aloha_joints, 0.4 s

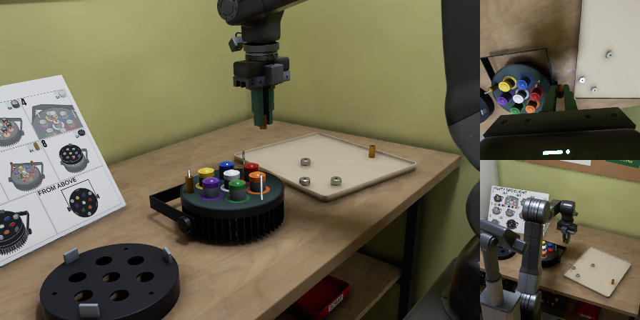R joints -4 26 81 -1 73 12, 540 -32 166, 0 -1 -100, -14 -99 1, 14. Torso joints 401. Base. Camera -49 677 414, 64 -69 -34, -74 -67 -4
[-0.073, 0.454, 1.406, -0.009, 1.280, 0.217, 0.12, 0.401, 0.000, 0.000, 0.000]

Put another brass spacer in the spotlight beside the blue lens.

[-0.200, 0.471, 1.430, -0.007, 1.239, 0.376, 0.00, 0.401, 0.000, 0.000, 0.000]
